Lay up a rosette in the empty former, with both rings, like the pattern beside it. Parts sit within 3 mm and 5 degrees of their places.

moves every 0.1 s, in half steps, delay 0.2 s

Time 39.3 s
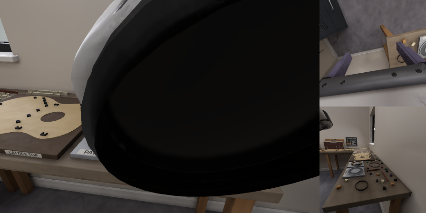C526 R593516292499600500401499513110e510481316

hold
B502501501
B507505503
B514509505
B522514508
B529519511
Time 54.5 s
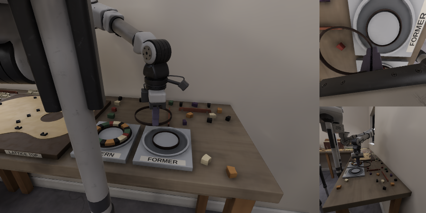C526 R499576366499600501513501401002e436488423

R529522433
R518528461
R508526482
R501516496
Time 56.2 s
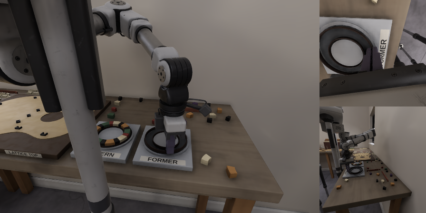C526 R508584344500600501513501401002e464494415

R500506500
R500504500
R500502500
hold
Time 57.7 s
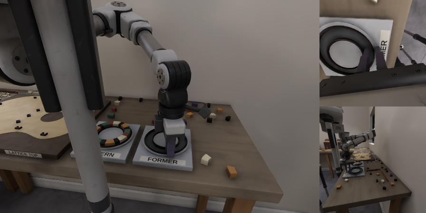C526 R508585344500600500513500401014e464494416

R498458527
R497462552500500500515
R497476580
R497492603498498502500
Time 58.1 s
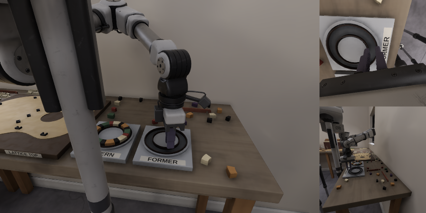C526 R508578348501600500513500401014e460491417

R496500617500496502500
R495500622
R495500622
R495500622500498500500
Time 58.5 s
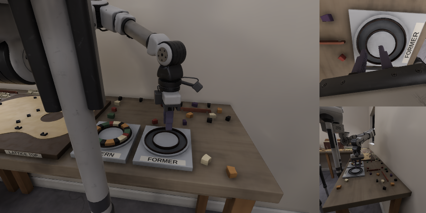C526 R507576370500600500515500401029e442490422

R496500624
R496500624502498500500
R495500622502498500500
R495500622
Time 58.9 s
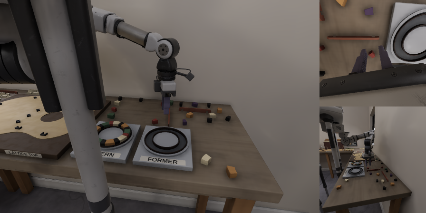C526 R506576397500600499516500401029e426492425

R495500620500496500500
R495502613
R497512593
R497526570502498500500
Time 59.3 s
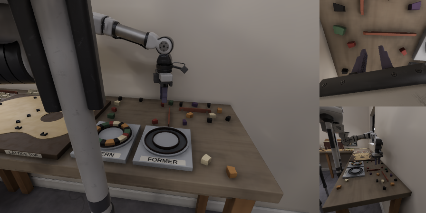C526 R505577422500600499518499402029e418495426

R499532541
R500528518
R501516504
hold
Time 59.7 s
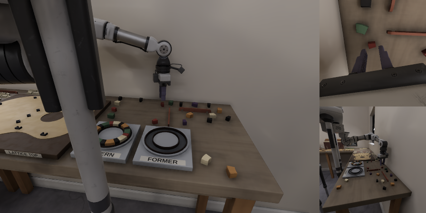C526 R504582435500600500519500402029e418499427

hold
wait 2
R502508500500502500500
R502516500
R502522500500502500500
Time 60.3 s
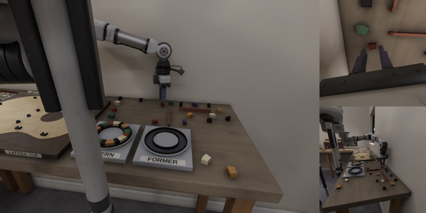C526 R504583436500600500519500402029e418500427

R502524500502502500471
R502518500
hold
R500502500
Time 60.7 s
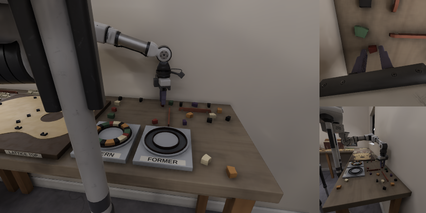C526 R505587436500600500517501401029e419503427

hold
hold
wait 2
R500484498
R501464494
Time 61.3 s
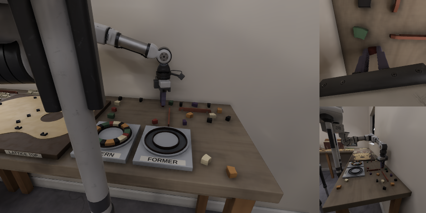C526 R505588435500600501517501401019e419503427

R499444478
R499440455
R497458427
R496482405498498500500
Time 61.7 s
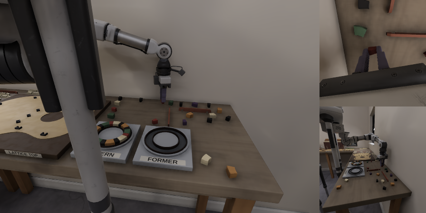C526 R505581433500600501517501401019e418499427

R498496392
R499500388498498500500
R496500386
R496500384500498500500
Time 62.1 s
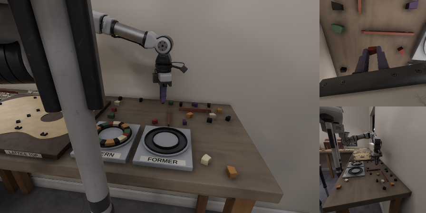C526 R504576415500600501518501402019e418493425

R496500386500496500500
R498502392
R498508413498498500500
R498516435
